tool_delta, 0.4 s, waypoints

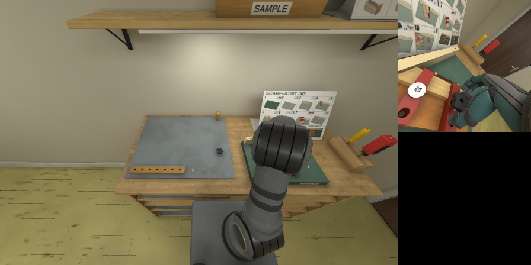R 419 580 358, 0 100 -1, 100 0 3, 55, tips 12 6 104, 22 74 105, 5 74 105. Base. Head 0 49. Camera 1544, 0 75 66, 100 0 0

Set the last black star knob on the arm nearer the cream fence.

R501500499500500500499t501500500i498500500m500499500
